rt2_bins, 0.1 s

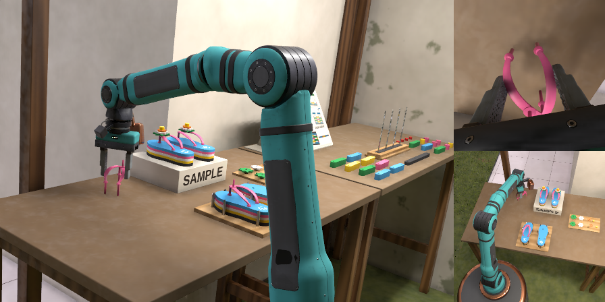R 735 150 58, 0 0 -100, 66 75 0, 57. Camera -636 732 526, 80 -55 -25, -54 -83 11

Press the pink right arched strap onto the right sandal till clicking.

0 128 128 131 128 128 128 145
